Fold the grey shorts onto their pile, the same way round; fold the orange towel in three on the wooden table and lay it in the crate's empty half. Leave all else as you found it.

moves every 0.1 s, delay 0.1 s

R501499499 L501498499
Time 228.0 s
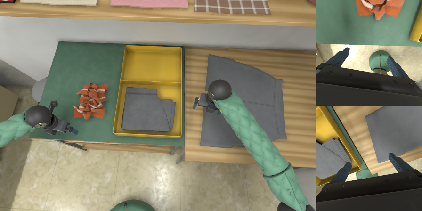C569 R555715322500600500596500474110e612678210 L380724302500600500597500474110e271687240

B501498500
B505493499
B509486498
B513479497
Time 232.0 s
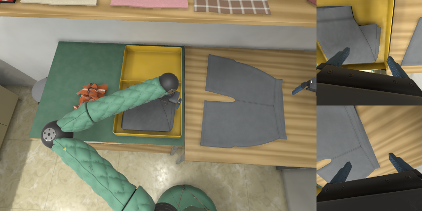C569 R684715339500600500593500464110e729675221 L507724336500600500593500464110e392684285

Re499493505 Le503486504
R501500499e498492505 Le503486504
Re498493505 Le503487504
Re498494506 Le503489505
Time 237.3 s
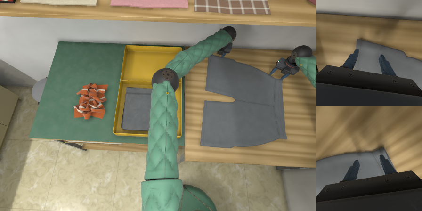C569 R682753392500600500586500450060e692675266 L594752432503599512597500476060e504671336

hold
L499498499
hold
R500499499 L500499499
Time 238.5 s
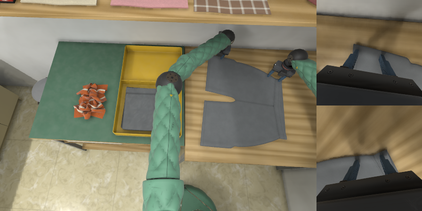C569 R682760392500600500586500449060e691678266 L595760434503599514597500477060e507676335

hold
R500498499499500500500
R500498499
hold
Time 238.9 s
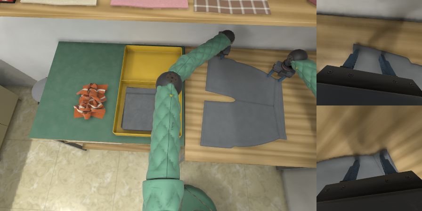C569 R682760392500600500586500449060e690678266 L595760434503599514597500477060e507676335

hold
R500499498 L500499498
R500500498 L500500499
R500501499 L500501499
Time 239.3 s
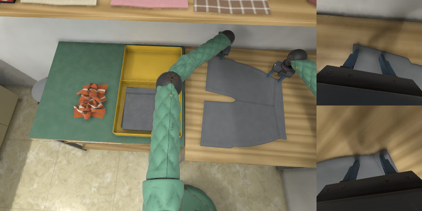C569 R682760392500600499586500449060e690678266 L595760434503599514597500477060e507676335

R500501499 L500501499
R499502498 L499501499
R499502498 L500500499
L500500499
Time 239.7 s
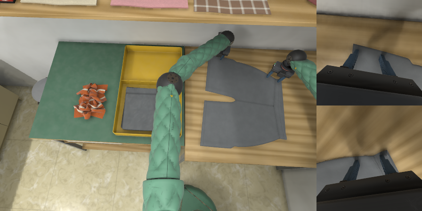C569 R682761392500600499586500449060e690679266 L595761434503599514597500477060e508677335

hold
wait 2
R500501498 L500501499
hold
R500502499
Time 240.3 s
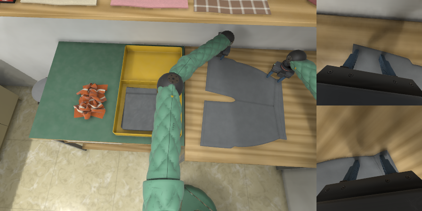C569 R682762392500600499586500449060e689679267 L595761434503599514597500477060e508677335

hold
hold
R499502498501500500491 L500501499500500500490
R498502499501500500490 L501501498500500500490
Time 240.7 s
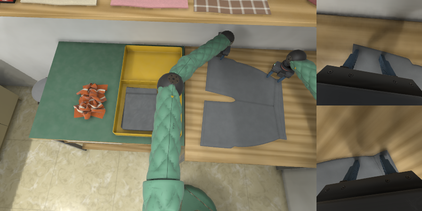C569 R682762392500600499586500449060e689679267 L595761434503599514597500477060e508677335

R497502500500500500490 L502501498501500500490
R496502500500500500497 L503501498501500500490
R496501500500500501490 L503501498500500500490
R496501500 L504501498500500500490
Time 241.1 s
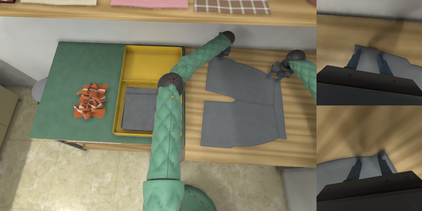C569 R681762392501600500586499449040e689679267 L596761434503599514597500477041e509677335

R495502500500500500493 L503501498500500500494
R495502500 L503501498
R495501500501499501494 L503501498500499500494
R496501500 L503500497
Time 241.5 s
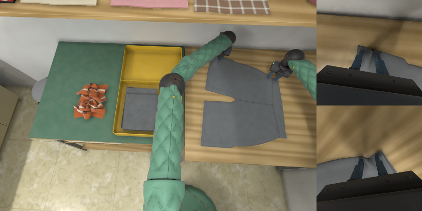C569 R680762393501600499586499449028e687679268 L597761434503599514597500477029e510678335

R497502500500500500494 L503501497500500500493
R495502501 L503501498
R495501501500500501493 L503501498501500499494
R496502500 L503501497
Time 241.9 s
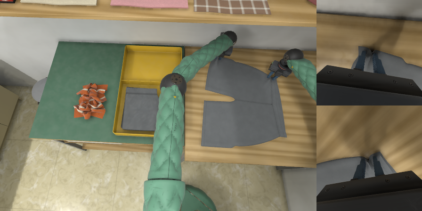C569 R679762394501600499586499449022e686679269 L598761434503599514597500477022e512678334

R496502500501500500494 L503501497500500500494
R496501500 L504501497
R496502500500500500496 L504501498500500500495
R496502500 L503501498
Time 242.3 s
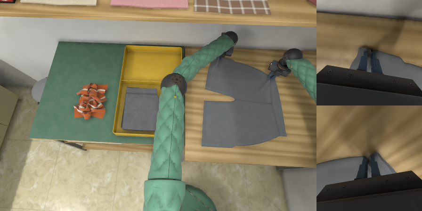C569 R678762394501600500586499449005e686680269 L600761433503599514597500477009e512678334

R496501500 L503501497
hold
R497502499
hold
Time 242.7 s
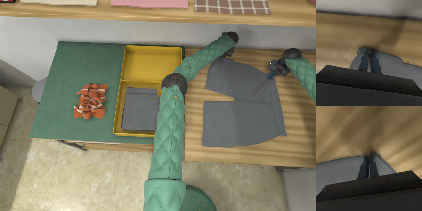C569 R677762395501600499586499449005e685680270 L600761433503599514597500477009e513678334

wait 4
R498501498
hold
R498502499
hold
hold
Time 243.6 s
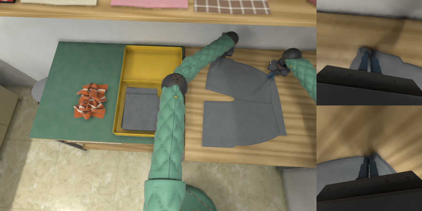C569 R677762395501600499586499449005e685680270 L600761433503599514597500477009e513678334

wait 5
R498501498
hold
hold
R498502498
hold
hold
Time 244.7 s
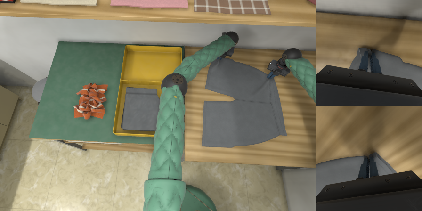C569 R677762395501600499586499449005e685680270 L600761433503599514597500477009e513678334

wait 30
R498496498501499500500 L500493497
R498491497502497500500 L500485495501500499500
R499484495504496499500 L499476493503500499500
R499478493505495499500 L498469491503500499500
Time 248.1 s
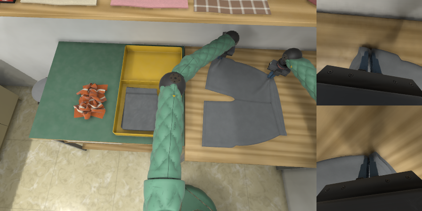C569 R677760394501600501587500451005e687679269 L601758432504599515597500477008e510676335

R498477492504496499500 L498467488503499499500
R498480491503496499500 L498469486503499500500
R498481490503496499500 L498473484503499500500e495490501
R498481489503497499500 L498474483502499499500e494487501
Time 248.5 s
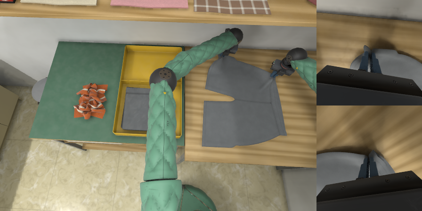C569 R676751391503600508590501457004e695673263 L600745427504598520598500478008e500669336

R498482487503497499500 L496474481502499499500e492491501
R498483486503497499500 L497474480502499499500e492494500
R498483486503497499500 L496477478502499500500e493493500
R497484485503496499500 L496477477502499500500
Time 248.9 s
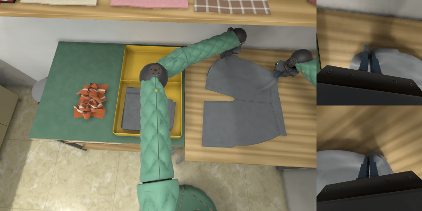C569 R675745387504599512592501461004e703669257 L599736420505597524598500479008e490662336

R498486484503497499500 L496478476502499500500
R497485484502497499500 L497479476502500499500
R497486484502497499500 L496482474502500500500
R497487483503497499500 L495482474502499500500
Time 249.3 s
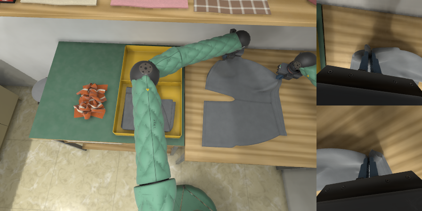C569 R674738380506598517594501466004e710666250 L597727410506596527598500480008e482656335

R497489482503497499500 L496483473
R497489482502497500500 L495485473501499500500e494495499
R496490483502497500500 L495486472502499500500e494495499
R497490482503498499500 L496486471502499499500e492494498
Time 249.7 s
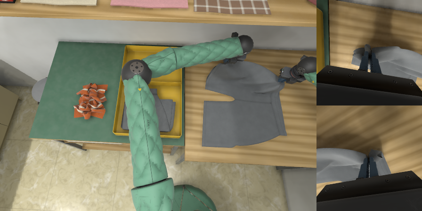C569 R672733372506597522596501470004e716663244 L595719397506595531598500482008e474652334

R496492481502498499500 L495488471502500499500
R497491481502497500500 L496488471502500500500
R496492481503497500500 L495490470502499500500
R497494481503497499500 L495492471
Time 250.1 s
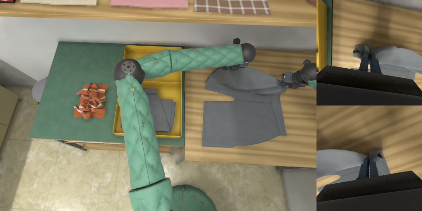C569 R671730365506597525596501474004e721661237 L593715386506594534598500482008e468648332

R496494481502497499500 L495493470501499500500
R497495481502497500500 L495494471502499500500e497498499
R497496483502498500500 L495495473502500500500e498496499
R497497484502498499500 L496496475501500500500
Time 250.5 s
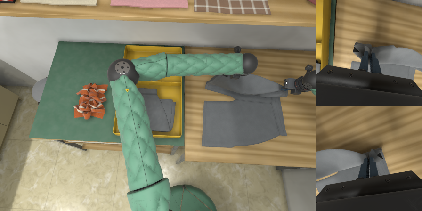C569 R669728356506595530598501478004e726661230 L590712372506593537599500484008e463647331

R497497488 L497497481501499500500
R498498491501499500500 L498498487
L498498493
R499499498
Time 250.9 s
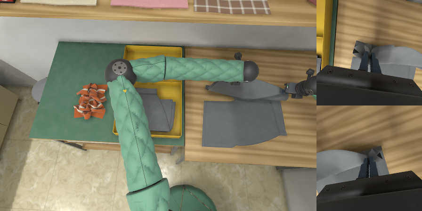C569 R669728352506594532598501480004e729661225 L589711365506592539599500484008e461645330

R499498499
hold
hold
hold
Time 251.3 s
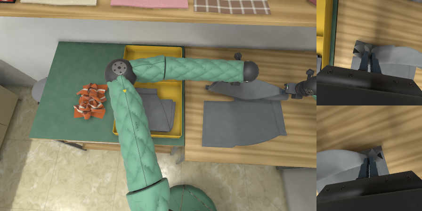C569 R668728352506595532598501480004e729661225 L589711364506592538599500484008e461645330

R499497498
L499497498
hold
R500498499
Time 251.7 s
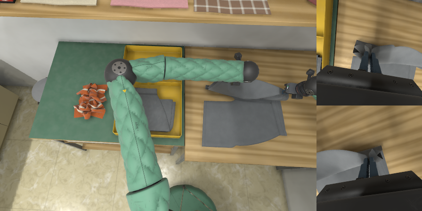C569 R668727351506595532598501480004e729661225 L589711364506592538599500484008e461645330

L500498499
hold
hold
hold
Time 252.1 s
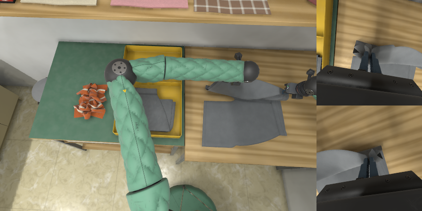C569 R669727351506595532598501480004e729661225 L589711364506592538599500484008e461645330

hold
hold
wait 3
R499498494 L498499492501500500500
R498498489501499499500 L496499484
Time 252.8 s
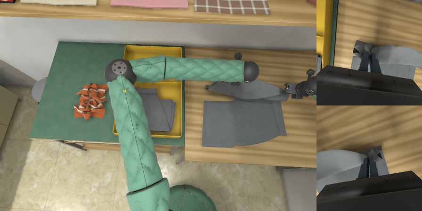C569 R668727351506595532598501480004e729661225 L589711364506592538599500484008e461645330

R497498485502498499500 L495499476502499499500
R496499482502497499500 L495499471502499499500e499502500
R496499481503497499500 L495501470502500500500e499500500
R497499481503497500500e505503490 L495502471502500500500
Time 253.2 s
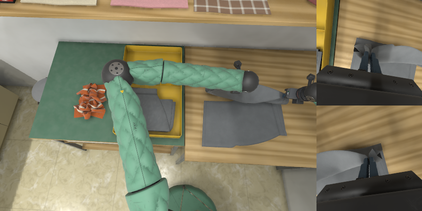C569 R667727345506593535599500484004e732661220 L587711353507591541599500485008e458645330

R497501481502497500500e505502490 L495504471502499500500
R496501482502498500500 L495504471502499500500
R496503482502498500500 L494506471502499500500
R496504482503497499500 L494507471502499500500
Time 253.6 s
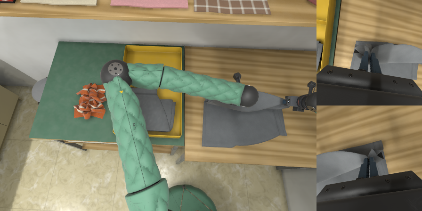C569 R666728337505592539599500487004e735661213 L585713341506589544599500486008e457645329

R496505481503497499500 L495509471502499500500
R496505482503497500500 L495509472502500500500e507506502
R496506482503497500500 L495511472502500500500e505507503
R496507483502497500500 L496512473502499499500e508510503
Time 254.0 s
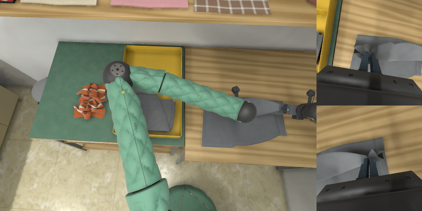C569 R665731329504590543600500492004e738663206 L583718328506588548599500487008e458647330

R496508483502497500500 L495514473502499500500e510510504
R497510483503497500500 L495515474502499500500
R497508485503497500500 L496514476
R496511484503497500500 L495518476502499500500
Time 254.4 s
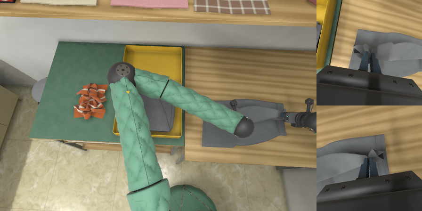C569 R663735322501588547600500497004e740665199 L581724317506586551599500488008e462651331

R496511485503497500500 L495519477503499500500
R496512486503497500500e500506496 L495520477e513515504
R497513487504497500500e502508491 L495520479502500500500e513515504
R496513488504496500500e502510491 L496520481503499500500e514518502
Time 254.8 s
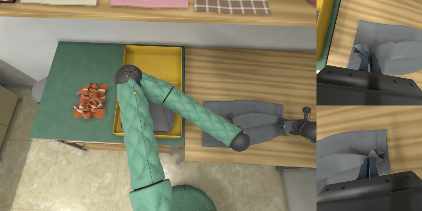C569 R662741316499586551600500501004e742668194 L579733307506584553599500489008e466657333

R497513488503496500500 L497522482503499499500e513519503
R497516489503497500500 L496525483503499499500e513522502
R497516491504497500500 L496525486503499500500e512522502
R498516492504496500500 L497526488503499500500e513522501
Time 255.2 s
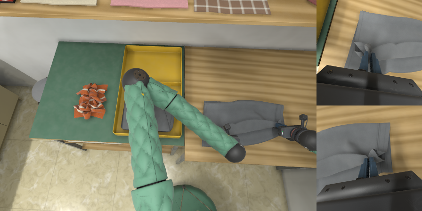C569 R661749311497583556600500506004e743672188 L578744300506582557600500490008e473665334

R498514495504496501500 L498523491503499500500e511519501
R498513496504497501500 L498521493502499500500e509517500
R498511497503497500500 L498516496502499500500
R498506498502498500495 L498511497
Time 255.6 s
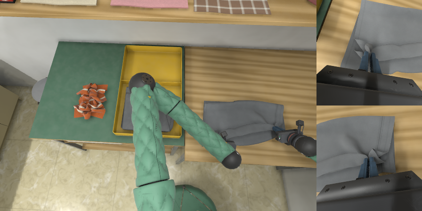C569 R661755309493580560599500511004e743676184 L578754297505580560600500492008e478674334

R499503499501499500500 L498506498
R499500499
L500499500
hold
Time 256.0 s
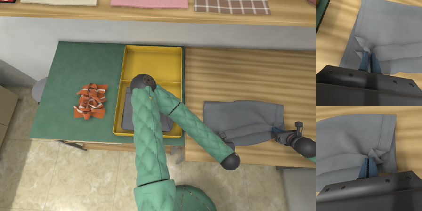C569 R661757309492579561599500513003e743677183 L577757296505579561600500492008e479677334

hold
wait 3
R498498500 L498500500
hold
hold
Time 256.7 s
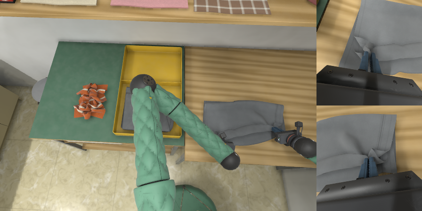C569 R660757309492579561599500513003e743677183 L577757296505579561600500492008e479677334

R499499500
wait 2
R499499501 L499499501 B499500500
R499499503 L499499503 B497499500
R499498504 L500499505 B495499500
R500498506 L500499506 B493499500
